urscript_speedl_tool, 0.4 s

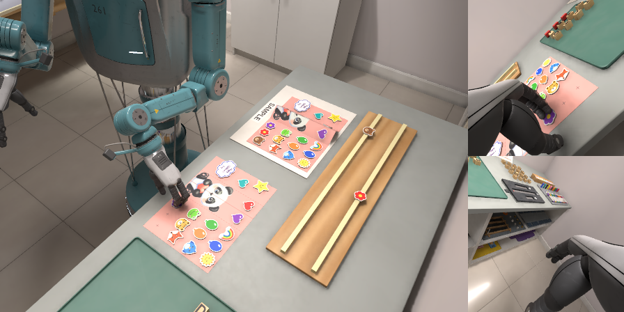R -541 609 667, 0 100 0, -32 0 -95, 96, tips 15 -12 123, 21 106 124, 4 106 125. L -168 761 565, 1 100 -1, -78 1 62, 39, tips 15 -20 124, 21 -74 125, 4 -74 125. Base. Camera 781, 0 73 68, 100 0 0

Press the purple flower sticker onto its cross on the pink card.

speedl(in_tool([0.000, 0.000, 0.000, 0.00, 0.00, 0.00]), a=5) # right
rq_move(0) # right
set_thumb([0.000, 0.000, 0.000]) # right
set_index([0.000, 0.000, 0.000]) # right
set_middle([0.000, 0.000, 0.000]) # right
speedl(in_tool([-0.009, -0.011, -0.057, 0.00, 0.00, 0.00]), a=5) # left
rq_move(146) # left
set_thumb([0.001, 0.002, 0.000]) # left
set_index([0.000, 0.000, 0.000]) # left
set_middle([0.000, -0.002, -0.002]) # left
set_base([0.000, 0.000, 0.000])
